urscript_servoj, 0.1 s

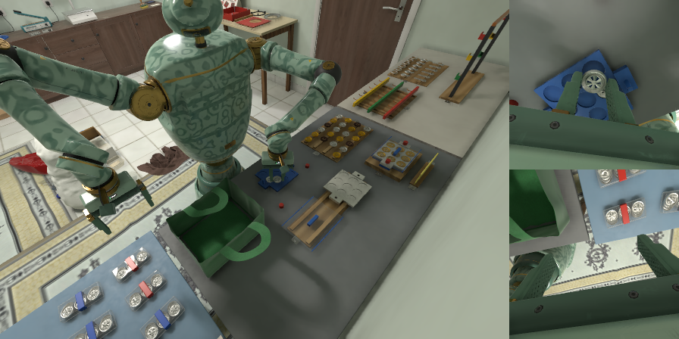R joints 22 132 -30 127 138 -67 30, 310 -456 215, 0 0 -100, 0 -100 0, 110. L joints 98 16 -110 106 107 -84 72, 404 26 45, 0 0 -100, -70 -71 0, 33. Torso joints 292. Base. Camera 811 -423 741, -53 44 -73, 68 73 -6
servoj([0.3755, 2.3074, -0.5316, 2.2180, 2.4051, -1.1706, 0.5302]) # right
rq_move(0) # right
servoj([1.7078, 0.2723, -1.9173, 1.8576, 1.8653, -1.4652, 1.2530]) # left
rq_move(179) # left
set_torso([0.292])
set_base([0.000, 0.000, 0.0000])

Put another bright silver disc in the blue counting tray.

servoj([0.3745, 2.3071, -0.5306, 2.2176, 2.4052, -1.1708, 0.5308]) # right
servoj([1.6849, 0.2720, -1.9252, 1.8435, 1.8402, -1.4552, 1.2433]) # left
rq_move(188) # left
